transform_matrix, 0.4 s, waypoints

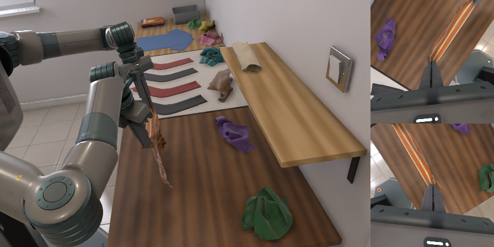R 534 -76 982, 18 22 -96, 77 -64 0, 2. L 540 150 982, 18 -21 -96, -76 -65 0, 2. Base. Camera 643 -810 1528, 2 83 -56, 99 -10 -11
right matrix: 0.617 0.767 0.178 0.534 0.735 -0.642 0.218 -0.076 0.281 -0.003 -0.960 0.982; gripper: 0.002
left matrix: 0.621 -0.764 0.175 0.540 -0.734 -0.645 -0.211 0.150 0.274 0.002 -0.962 0.982; gripper: 0.002
base: 0.000 0.000 0.000

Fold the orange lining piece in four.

right matrix: 0.619 0.765 0.175 0.534 0.735 -0.644 0.212 -0.078 0.275 -0.002 -0.962 1.040; gripper: 0.000
left matrix: 0.621 -0.765 0.170 0.534 -0.737 -0.644 -0.205 0.150 0.266 0.002 -0.964 1.040; gripper: 0.000
